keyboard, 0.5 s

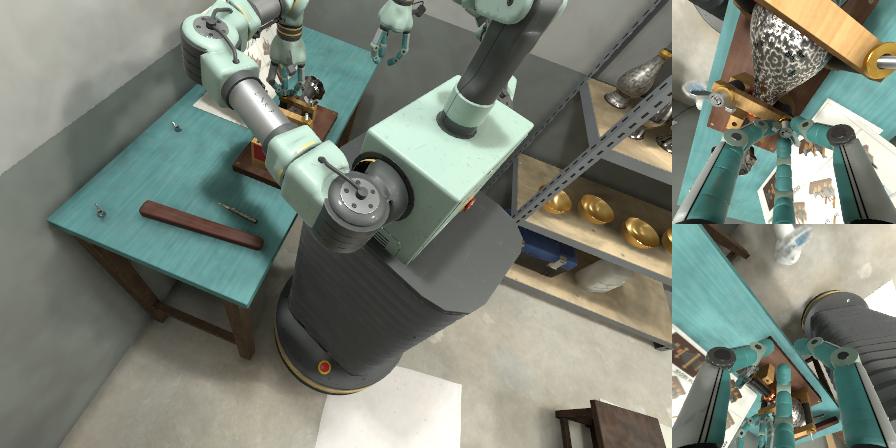R 231 492 913, 0 100 0, 10 0 -100, 28, tips 0 -22 147, 19 11 147, -19 11 147. L -36 569 801, 0 100 0, -78 0 -63, 16, tips 0 17 147, 10 -10 148, -14 -8 146. Base. Camera 1522, 15 83 54, 98 -18 0

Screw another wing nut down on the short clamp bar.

L> f1 e61 x15 thumb 0 -13 -6 index -15 9 -11 middle 15 9 -8
